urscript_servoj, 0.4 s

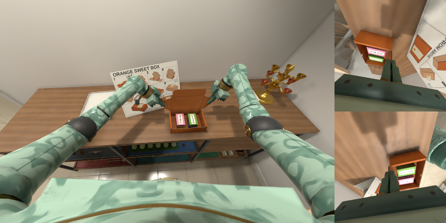R joints 51 13 -12 51 79 -121 -51, 572 -239 139, -3 34 -94, -100 -9 -1, 2. L joints 49 15 -46 66 95 -82 -33, 544 40 137, 7 -62 -78, 99 11 1, 2. Torso joints 430. Base. Head 2 54. Camera 111 2 657, 59 2 -81, 3 -100 0
servoj([0.8969, 0.2236, -0.2082, 0.8832, 1.3788, -2.1120, -0.8818]) # right
rq_move(250) # right
servoj([0.8489, 0.2692, -0.8066, 1.1507, 1.6547, -1.4371, -0.5814]) # left
rq_move(250) # left
set_torso([0.430])
set_base([0.000, 0.000, 0.0000])
set_head([0.0347, 0.9417])

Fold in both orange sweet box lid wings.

servoj([0.8150, 0.2378, -0.1870, 1.0356, 1.3805, -2.1176, -0.6872]) # right
rq_move(255) # right
servoj([0.7836, 0.3175, -0.8209, 1.3121, 1.5079, -1.3381, -0.3634]) # left
rq_move(255) # left
set_base([0.000, 0.000, -0.0001])
set_head([0.0330, 0.9416])
